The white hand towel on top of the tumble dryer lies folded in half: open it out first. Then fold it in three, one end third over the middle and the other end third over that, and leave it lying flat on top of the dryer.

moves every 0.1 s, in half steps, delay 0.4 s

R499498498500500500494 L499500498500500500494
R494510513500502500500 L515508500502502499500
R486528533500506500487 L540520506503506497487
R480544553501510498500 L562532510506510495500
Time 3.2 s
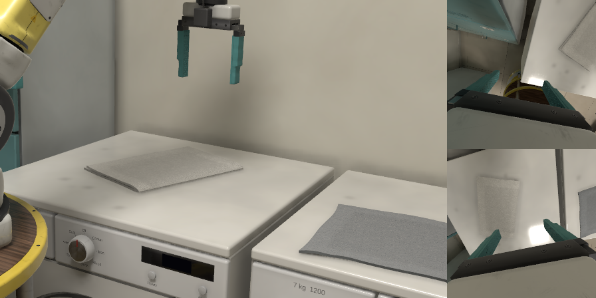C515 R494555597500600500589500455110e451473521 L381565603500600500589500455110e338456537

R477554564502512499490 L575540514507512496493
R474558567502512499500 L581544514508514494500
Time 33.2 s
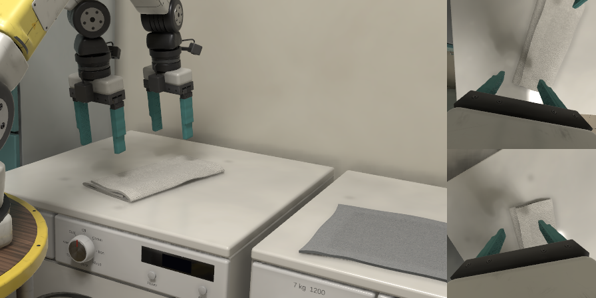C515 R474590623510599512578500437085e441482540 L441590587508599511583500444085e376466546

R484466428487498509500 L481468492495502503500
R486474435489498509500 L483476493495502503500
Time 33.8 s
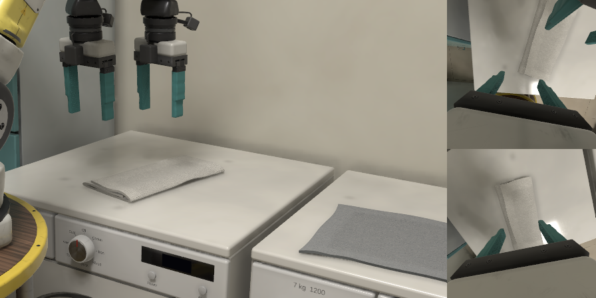C515 R469574599502600502579500438085e439469522 L435574585504600505582500443085e366461543

hold
hold
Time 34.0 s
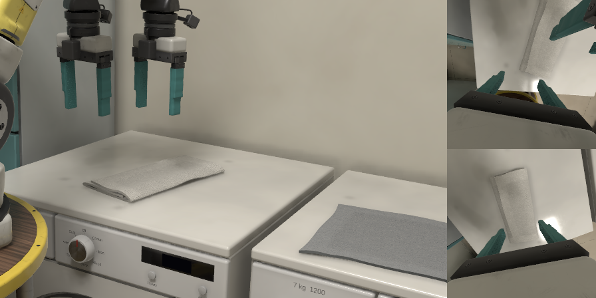C515 R468572593499600499579500439085e440467519 L433572584503600504582499443085e365460542

hold
hold
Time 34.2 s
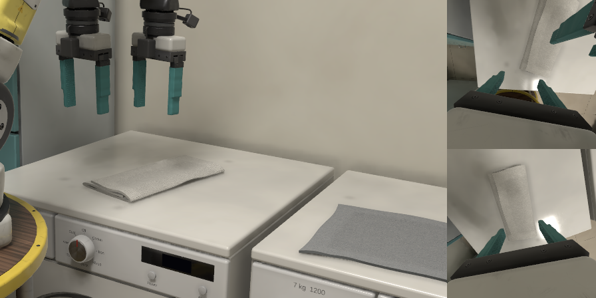C515 R468572592499600498579500439085e439466518 L433571584503600503582499442085e365460543

hold
hold
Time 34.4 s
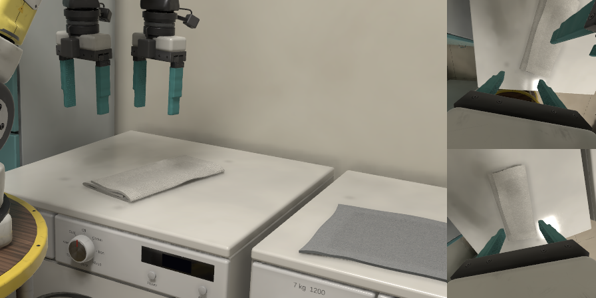C515 R468572592499600498579500439085e439466518 L433572584503600503582499442085e365460543

hold
hold
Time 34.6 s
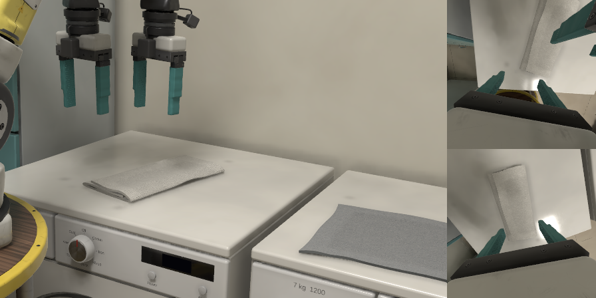C515 R468572592499600498579500439085e439466518 L433572584503600503582499442085e365460543

hold
hold
